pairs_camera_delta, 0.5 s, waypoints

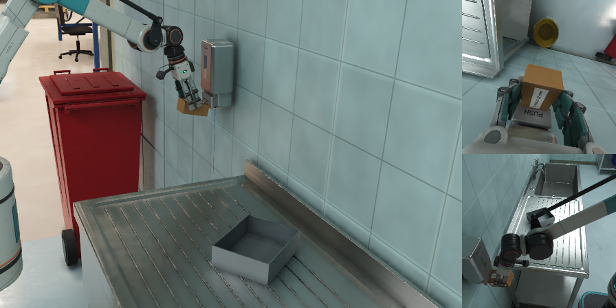R -149 -194 1926, 25 85 47, -44 -34 83, 66. Camera 760, 4 -93 -36

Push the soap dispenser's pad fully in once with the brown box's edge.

position x=-15 y=+6 z=-13 rotation rx=+0.7 ry=+0.7 rz=-1.0 grip=-8
